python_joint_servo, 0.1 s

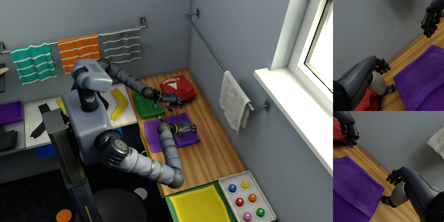R joints 48 23 -79 104 -5 -77 79, 554 -12 897, 35 2 -94, 93 7 35, 46, tips 15 16 124, 21 78 125, 4 78 126, -12 78 121, -28 80 109. L joints 60 55 -89 106 6 -36 76, 585 189 897, 34 -11 -93, -89 29 -36, 46, tips 15 -17 124, 21 -78 125, 4 -78 125, -12 -79 122, -28 -80 109. Torso joints 749. Base. Camera -101 -1083 2397, 30 62 -73, 90 -44 -1
right.servo_j([0.838, 0.405, -1.384, 1.822, -0.081, -1.336, 1.373])
right.gripper.move(0.046)
right.move_thumb(0.015, 0.016, 0.124)
right.move_index(0.021, 0.078, 0.125)
right.move_middle(0.004, 0.078, 0.126)
right.move_ring(-0.012, 0.078, 0.121)
right.move_little(-0.028, 0.080, 0.109)
left.servo_j([1.043, 0.958, -1.562, 1.851, 0.107, -0.633, 1.328])
left.gripper.move(0.046)
left.move_thumb(0.015, -0.017, 0.124)
left.move_index(0.021, -0.078, 0.125)
left.move_middle(0.004, -0.078, 0.125)
left.move_ring(-0.012, -0.079, 0.122)
left.move_little(-0.028, -0.080, 0.109)
torso.move(0.749)
base.move(0.000, 0.000, 0.000)

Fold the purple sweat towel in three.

right.servo_j([0.890, 0.384, -1.336, 1.736, 0.105, -1.310, 1.285])
right.gripper.move(0.048)
right.move_thumb(0.015, 0.015, 0.124)
right.move_index(0.021, 0.079, 0.125)
right.move_ring(-0.012, 0.079, 0.121)
right.move_little(-0.028, 0.081, 0.109)
left.servo_j([1.192, 0.884, -1.665, 1.755, 0.383, -0.651, 1.186])
left.gripper.move(0.048)
left.move_thumb(0.015, -0.016, 0.124)
left.move_index(0.021, -0.079, 0.125)
left.move_middle(0.004, -0.079, 0.125)
left.move_little(-0.028, -0.081, 0.109)
torso.move(0.748)
